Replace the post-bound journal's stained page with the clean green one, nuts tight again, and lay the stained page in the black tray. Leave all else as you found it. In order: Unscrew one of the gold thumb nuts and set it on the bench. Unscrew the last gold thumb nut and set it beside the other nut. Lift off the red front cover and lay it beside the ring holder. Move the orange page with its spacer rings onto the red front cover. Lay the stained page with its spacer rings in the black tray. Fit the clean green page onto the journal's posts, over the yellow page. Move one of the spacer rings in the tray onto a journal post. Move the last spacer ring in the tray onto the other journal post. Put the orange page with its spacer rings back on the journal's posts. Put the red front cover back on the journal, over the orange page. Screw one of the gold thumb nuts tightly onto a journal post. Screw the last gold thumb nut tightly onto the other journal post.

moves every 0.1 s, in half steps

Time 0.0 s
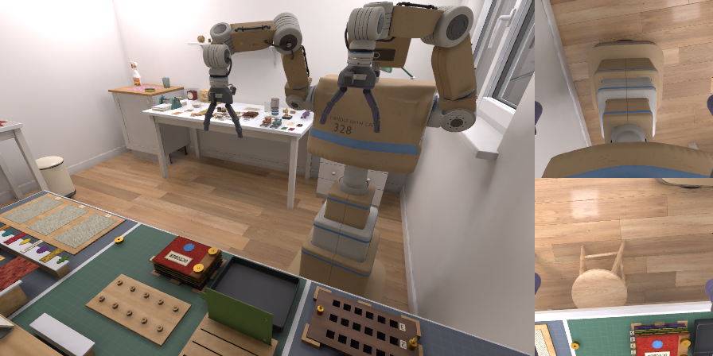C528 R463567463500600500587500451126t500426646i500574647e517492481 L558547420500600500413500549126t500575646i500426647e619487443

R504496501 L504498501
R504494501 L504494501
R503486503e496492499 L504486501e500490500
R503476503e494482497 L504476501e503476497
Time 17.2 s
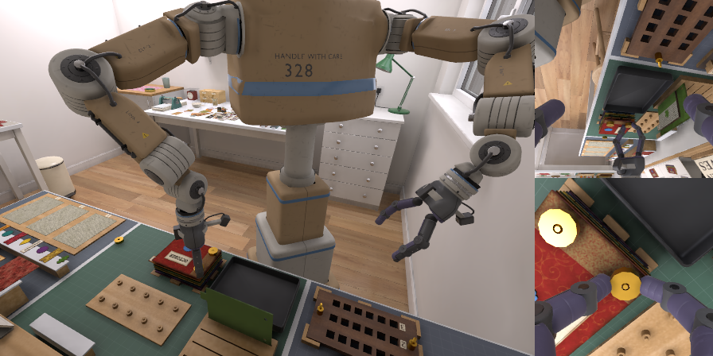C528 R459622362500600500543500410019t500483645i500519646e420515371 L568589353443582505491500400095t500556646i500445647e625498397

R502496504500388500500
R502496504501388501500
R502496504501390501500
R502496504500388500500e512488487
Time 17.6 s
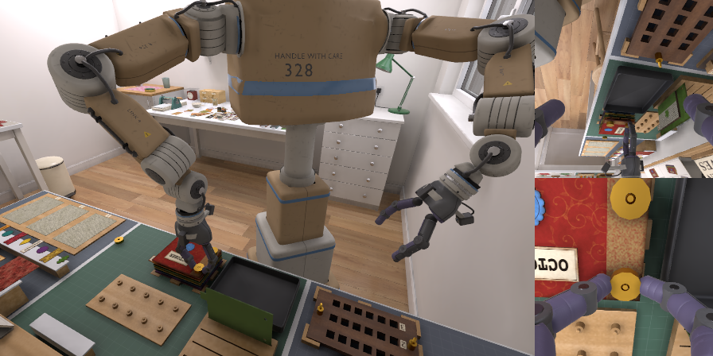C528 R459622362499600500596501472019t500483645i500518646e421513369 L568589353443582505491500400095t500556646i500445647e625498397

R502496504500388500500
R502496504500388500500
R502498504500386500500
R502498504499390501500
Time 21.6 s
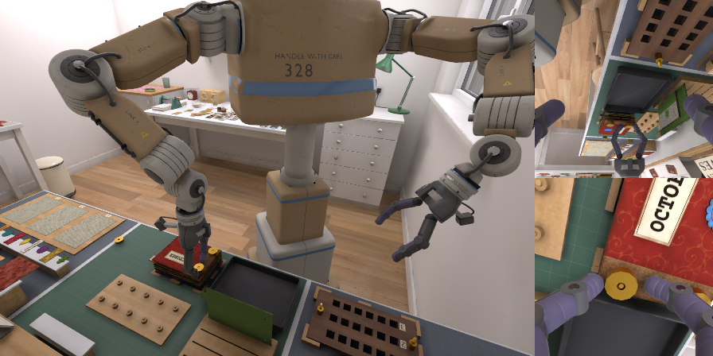C528 R459622362500600499525501597032t500476646i500524646e419516372 L568589353443582505491500400095t500556646i500445647e625498397

R501496501500612500500
R501498501500610500500
R500498503500610500500
R500496503500612500500e500506503
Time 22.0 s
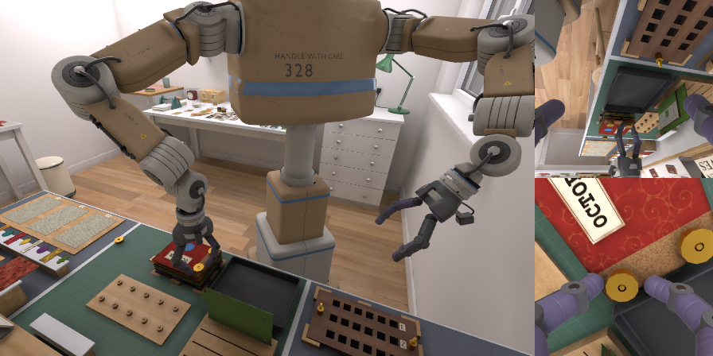C528 R459622362500600500588501547032t500476646i500524646e418518374 L568589353443582505491500400095t500556646i500445647e625498397

R501496501500610500500
R501496501499612499500
R502498504500610500500
R502498504500612500500
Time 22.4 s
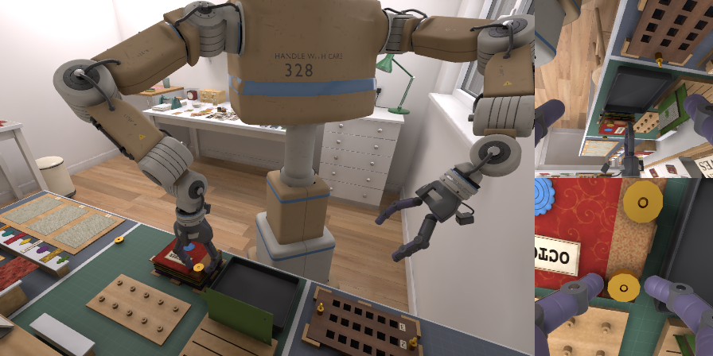C528 R459622362500600500594500465032t500476646i500524646e417520375 L568589353443582505491500400095t500556646i500445647e625498397

R501498501500612500500e501506501
R501496501500610500500
R500496503500614500500
R500496503499612501500
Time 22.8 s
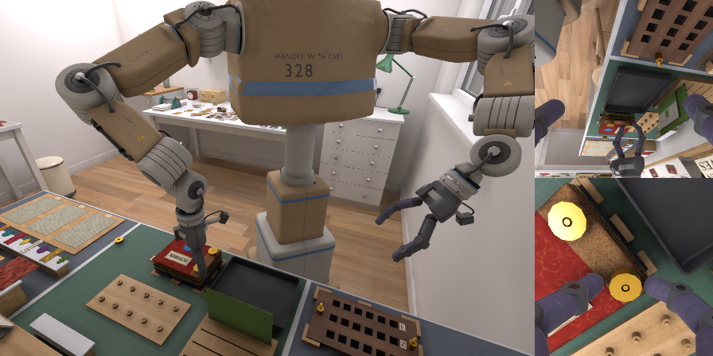C528 R459622362500600500536500407032t500476646i500524646e417522377 L568589353443582505491500400095t500556646i500445647e625498397

R500498503497596500500
R502498504499578499500
R500496503500546500500
R501496501
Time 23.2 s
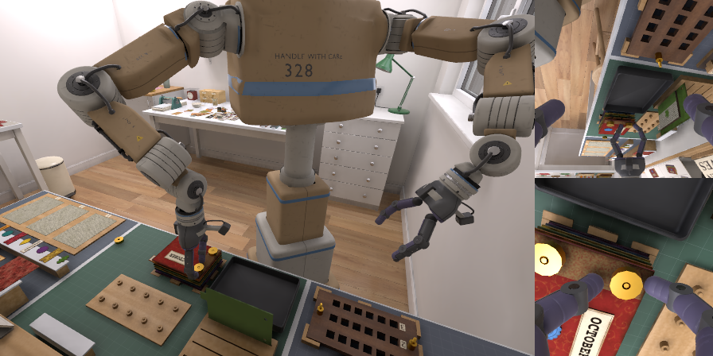C528 R459622362500600500489500401032t500476646i500524646e416523378 L568589353443582505491500400095t500556646i500445647e625498397

hold
hold
R500498503500498500500t500504500i500495500
R500496503500496500500
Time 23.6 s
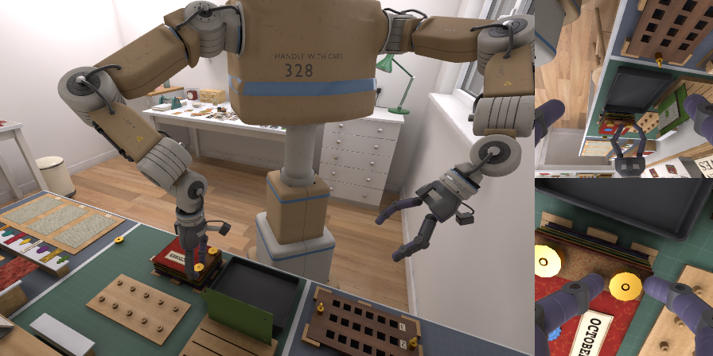C528 R459622362500600500490500401028t500478646i500522646e417523378 L568589353443582505491500400095t500556646i500445647e625498397

R500496503500492500500t500504500
R503496503500484500500t500504500i500495500
R503498503500466500500t500504500i500501500e505494491
R502498504500446500500t500501500i500496499
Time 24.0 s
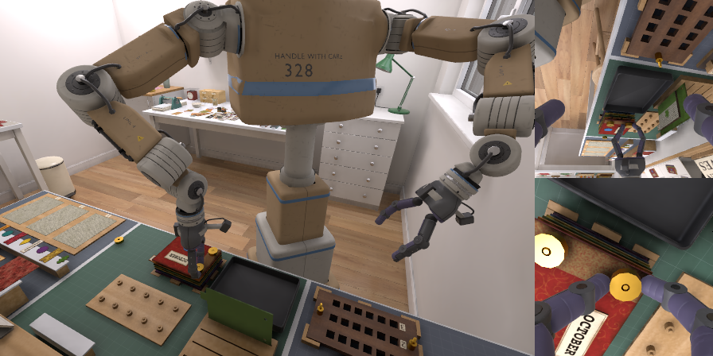C528 R459622362500600500504500400022t500482646i500520647e417523378 L568589353443582505491500400095t500556646i500445647e625498397

R500496503500420500500t500504498i500490496
R500496503500400500500t500507497i500484494
R500496503500392500500t500509497i500483494
R502496504500388500500t500509497
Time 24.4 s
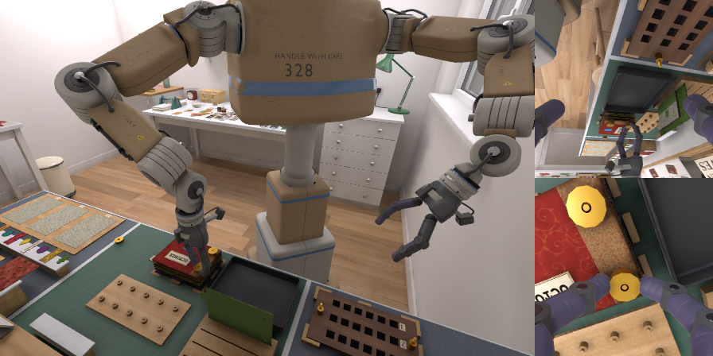C528 R459622362500600500574500433020t500482645i500518646e417521377 L568589353443582505491500400095t500556646i500445647e625498397

R502496504499390501500e508488486
R503496503499390501500
R503496503501388501500
R502496504501388501500
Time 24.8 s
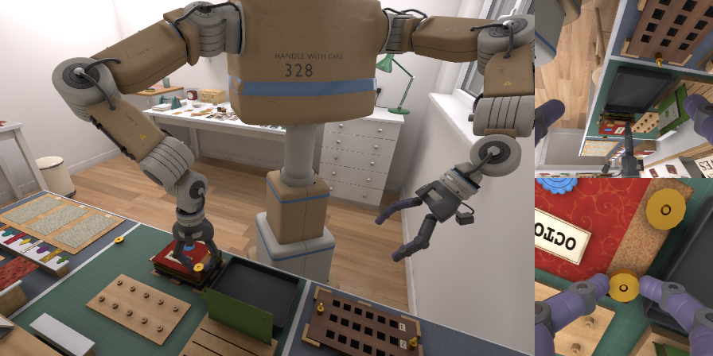C528 R459622362499600500600501500019t500482646i500518646e418519374 L568589353443582505491500400095t500556646i500445647e625498397

R502496504500390500500
R502496504500392500500
R502496504500392500500
R502496504500388500500t500511496i500486495e508488488
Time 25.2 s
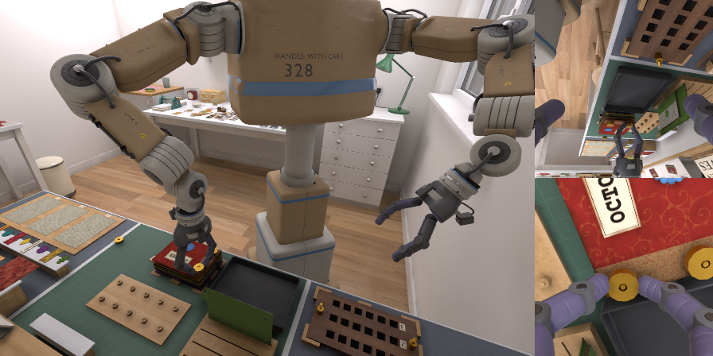C528 R459622362500600499559501580019t500481646i500517646e418518373 L568589353443582505491500400095t500556646i500445647e625498397

R502496504500388500500
R503496503500390500500
R503496503500388500500
R502496504499388501500
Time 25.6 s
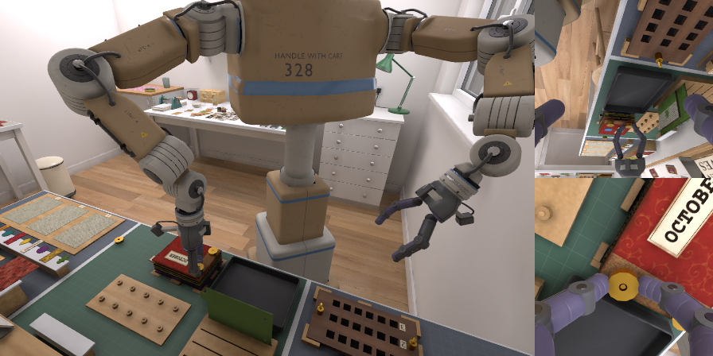C528 R459622362500600499490501600019t500481646i500517646e419515372 L568589353443582505491500400095t500556646i500445647e625498397

R502496504499390501500
R502496504501390501500e512486484
R503496506501388501500
R502496504500388500500
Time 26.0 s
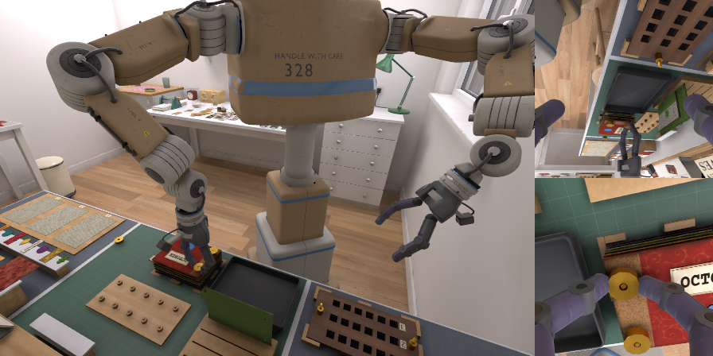C528 R459622362500600499420500560019t500482646i500517646e421513369 L568589353443582505491500400095t500556646i500445647e625498397

R502496504500390500500
R502498504500390500500
R502498504501388501500
R502496504501392501500
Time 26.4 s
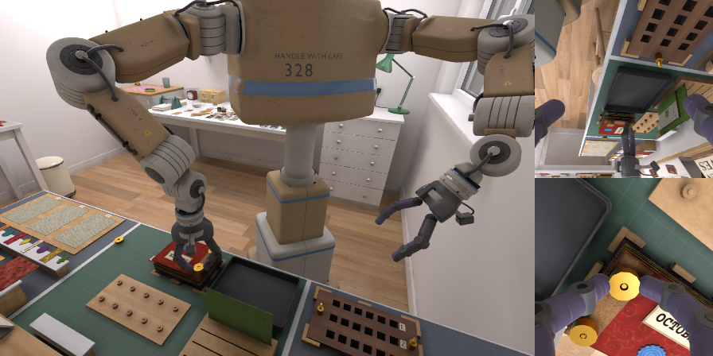C528 R459622362500600500402500482019t500482646i500518646e422511368 L568589353443582505491500400095t500556646i500445647e625498397

R500496506500400500500e512486487
R500496506500420500500
R502496504500454500500
hold
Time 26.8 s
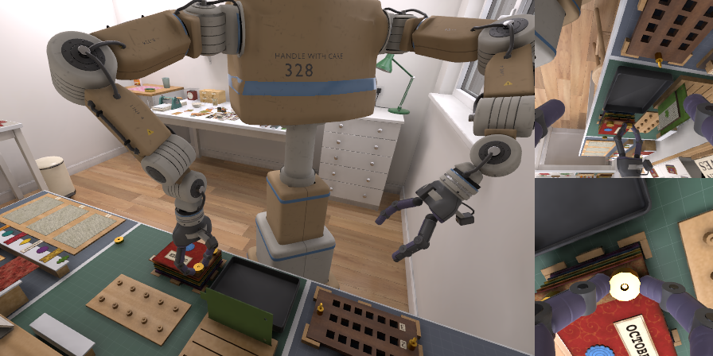C528 R459622362500600500428500430019t500482645i500518646e424509366 L568589353443582505491500400095t500556646i500445647e625498397

hold
hold
R502498504500504500500t500507497i500489496
R502498504500510500500t500502499i500496499
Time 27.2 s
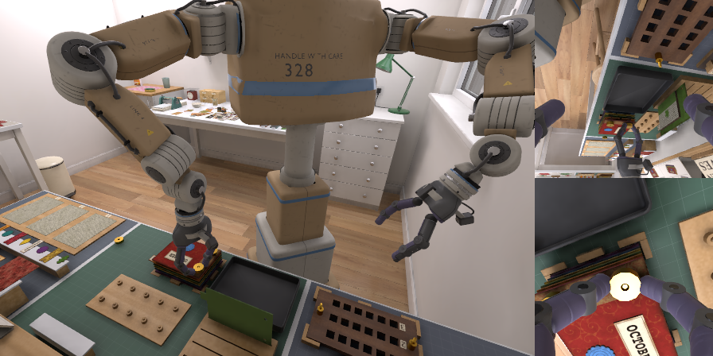C528 R459622362501600500427500432020t500483645i500519646e424509366 L568589353443582505491500400095t500556646i500445647e625498397

R502496504500528500500t500499500i500501500
R502496504500550500500t500496500i500503500
R500496503500580500500t500495500i500504500
R500496503500600500500
